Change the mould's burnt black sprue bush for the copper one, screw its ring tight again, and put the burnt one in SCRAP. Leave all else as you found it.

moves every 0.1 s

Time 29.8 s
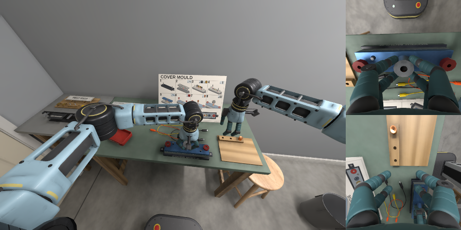C545 R567612338500600500490500401049t519467631i519533631m481533631r481467631e608550274 L518629325500600500401500515021t520519630i519482630m481483630r481519630e444564306

L498501499500524500500t500505500i500496500m500495500r500504500
L499501499500539500500t499507500i500493500m500492500r500506500
L499500499500555500500t499507501i500492501m500491501r500507501
L499499498500567500500t499504501i500494501m500494501r500505501
L499499498500575500500i500497501m500497501
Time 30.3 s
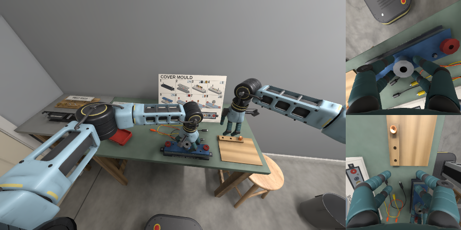C545 R567612338500600500490500401049t519467631i519533631m481533631r481467631e608550274 L518629325500600500416500555036t519526630i519474631m481475630r481525630e444564306

L499499498500579500500
L499499499501580500500
L499499499501580500500
L499499499500580500500
L499499499500580500500
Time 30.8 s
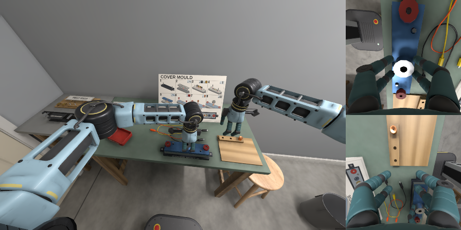C545 R567612338500600500490500401049t519467631i519533631m481533631r481467631e608550274 L518629325500600500515500599038t519527631i519473631m481473631r481527631e444562306

L499499499500581500500
L499500499500581499500
L499500499500581499500
L498500500500577500500
L498499500500557500500
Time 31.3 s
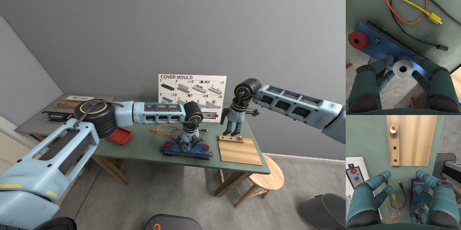C545 R567612338500600500490500401049t519467631i519533631m481533631r481467631e608550274 L518629325500600500590500544038t519527631i519473631m481473631r481527631e444561306

hold
L499499499
hold
hold
hold
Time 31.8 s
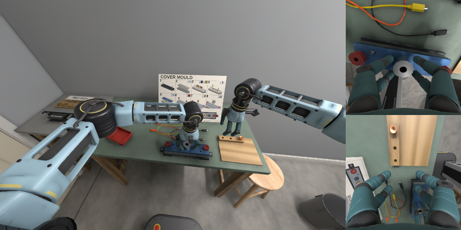C545 R567612338500600500490500401049t519467631i519533631m481533631r481467631e608550274 L517629325500600500600500506038t519527631i519473631m481473631r481527631e444561306

Lt500495500i500506500m500506500r500494500
L499500499500499500500t500497500i500504499m500503499r500496499
L499499499500495500500t500490498i500517496m500516496r500483496e501497500
L499499499500490500500t500496500i500505500m500504500r500495500
L499499499500476500500t500496501i500504501m500503501r500497501
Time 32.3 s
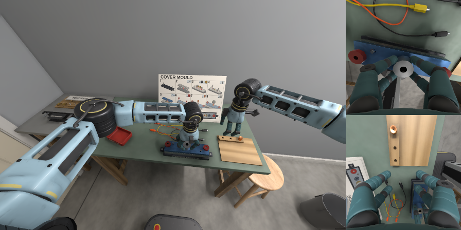C545 R567612338500600500490500401049t519467631i519533631m481533631r481467631e608550274 L517629325500600500599500512024t519520630i519480631m481480630r481519630e444561306

L499499499500461500500t500497499i500507498m500505499r500493498
L499500499500445500500t500487495i500522490m500522491r500478491
L499500499501433500500t500484493i500527487m500526488r500474487
L499499499501425500500t500483493i500528485m500528486r500471485
L499498499501421500500t499482492i500531483m500529484r500469483
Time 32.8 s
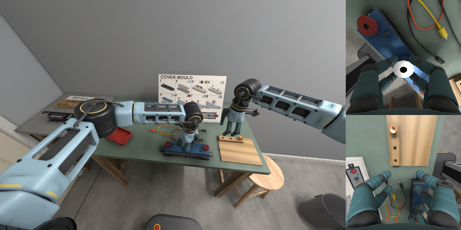C545 R567612338500600500490500401049t519467631i519533631m481533631r481467631e608550274 L517630325500600500562500578018t519517629i519483630m481483630r481517630e444561306

L499498499500420500500t499480491i500534480m500532482r500466480
L499497499500419500500
L499496499500419500500
L499496499500419500500
L499495499500419500500
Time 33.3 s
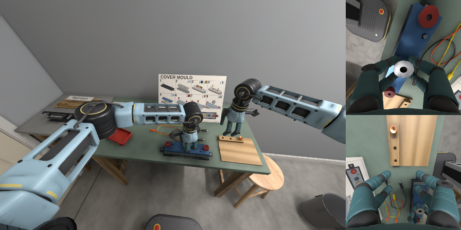C545 R567612338500600500490500401049t519467631i519533631m481533631r481467631e608550274 L517629325500600500461500592017t519517629i519483630m481484629r481517630e444562306

L499494499500419500500
L499495499500419500500
L499498499500424500500
L499499499500443500500
L499499499
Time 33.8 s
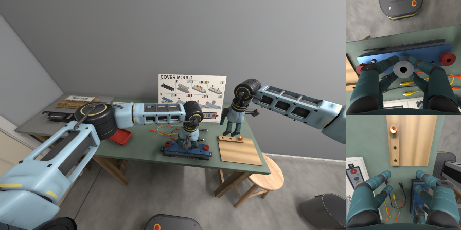C545 R567612338500600500490500401049t519467631i519533631m481533631r481467631e608550274 L517628325500600500402500521017t519517629i519483630m481484629r481517630e444564306

hold
hold
hold
hold
L499487499
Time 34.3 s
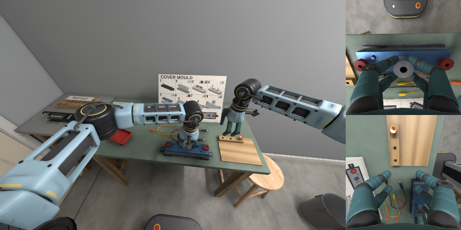C545 R567612338500600500490500401049t519467631i519533631m481533631r481467631e608550274 L517628325500600500401500514017t519517629i519483630m481484629r481517630e444564306

L498475500
L493463506
L485460514
L472468528
L460480539
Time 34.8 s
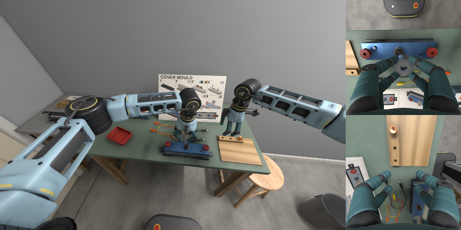C545 R567612338500600500490500401049t519467631i519533631m481533631r481467631e608550274 L513616330500600500401500514017t520516629i519484630m481485629r481517630e440559307

L451491548
R497499499 L448496552
R486500496 L447498553
R473501492 L447498554
R457502488 L447499553
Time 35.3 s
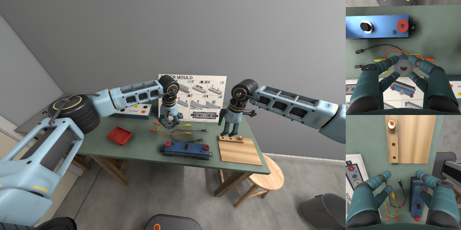C545 R562613337500600500490500401049t519467631i519533631m481533631r481467631e607550275 L493615351500600499401500514017t520516629i519484630m481485629r481517630e431557306

R444503486 L447499552
R437503484 L452499547
R433503483 L460499539
R432503483 L473499526
R432503483
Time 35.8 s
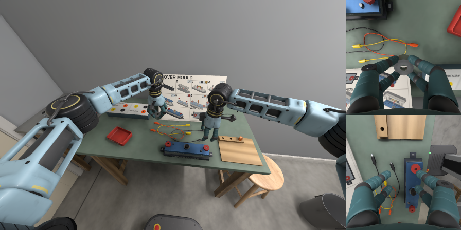C545 R539614331501600500490500401049t519467631i519533631m481533631r481467631e599550282 L478615366500600499401500514017t520516629i519484630m481485629r481517630e431557306

R432504482 Lt498482492i501533481m501529483r501466480
R434505482
R442512484e462505518
R453519488e467508514 Li501533481m501529483r501466480
R469525491e477510509 Li501533481m501529483r501466480
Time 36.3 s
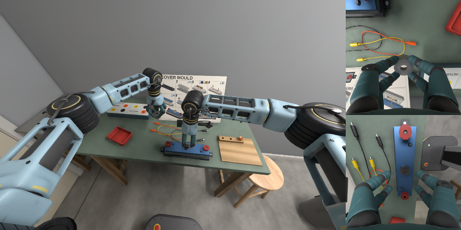C545 R516619326501600500490500401049t519467631i519533631m481533631r481467631e584552290 L477615367500600500401500514017t520517629i519484630m481485629r481517630e432557306

R483526495 Li501533481m501529483r501466480
R493519497 Li501533481m501529483r501466480
Li501533481m501529483r501466480
Li501533480m501529483r501466479
Li501533481m501529483r501466479
